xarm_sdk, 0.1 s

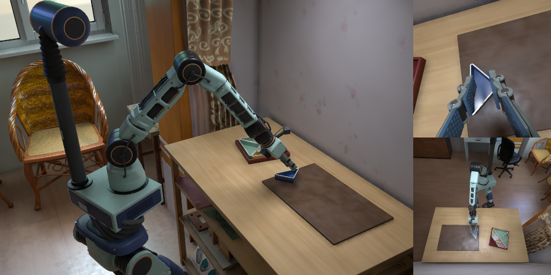R 589 -334 93, 58 -21 -78, -35 -94 -1, 26. Base. Camera -702 -1068 1009, 65 60 -47, 66 -75 -5
arm.set_servo_cartesian([588.9, -333.7, 92.7, -179.5, -38.3, -20.5])
arm.set_gripper_position(160)
base.move(0.0, 0.0, 0.0)

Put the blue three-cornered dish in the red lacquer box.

arm.set_servo_cartesian([584.7, -326.6, 94.7, -179.9, -37.7, -29.8])
